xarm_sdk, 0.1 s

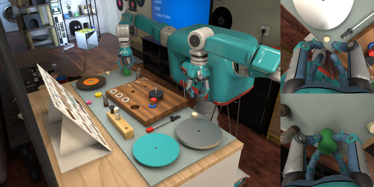R 331 -340 61, 1 0 -100, -9 -100 0, 33, tips 0 -23 122, 23 0 122, 0 23 122, -22 0 122. L 324 238 140, 1 -1 -100, 100 9 1, 28, tips 0 21 122, 20 0 121, 0 -20 121, -19 0 122. Base. Camera 883 797 584, -42 -76 -49, -86 52 -6
right.set_servo_cartesian([331.1, -340.1, 60.6, 180.0, -0.5, -5.2])
right.set_gripper_position(219)
right.move_thumb(0.0, -23.2, 121.9)
right.move_index(23.4, 0.0, 122.0)
right.move_middle(0.0, 22.8, 122.0)
right.move_ring(-22.4, 0.0, 122.0)
left.set_servo_cartesian([324.0, 237.9, 139.6, 179.7, 0.5, 95.1])
left.set_gripper_position(188)
left.move_thumb(0.0, 21.1, 122.0)
left.move_index(19.9, 0.0, 121.4)
left.move_middle(0.0, -20.1, 121.4)
left.move_ring(-19.4, 0.0, 121.5)
base.move(0.0, 0.0, 0.0)

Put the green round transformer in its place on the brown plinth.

right.set_servo_cartesian([331.4, -340.2, 61.4, 180.0, -0.5, -5.2])
right.set_gripper_position(122)
right.move_thumb(0.0, -5.2, 112.8)
right.move_index(-3.0, 0.0, 107.5)
right.move_middle(0.0, -3.2, 107.9)
right.move_ring(3.4, 0.0, 108.1)
left.set_servo_cartesian([323.9, 240.4, 137.6, 179.8, 0.3, 95.0])
left.set_gripper_position(85)
left.move_thumb(0.0, 17.2, 120.3)
left.move_index(14.5, 0.0, 119.2)
left.move_middle(0.0, -14.7, 119.2)
left.move_ring(-14.0, 0.0, 119.3)
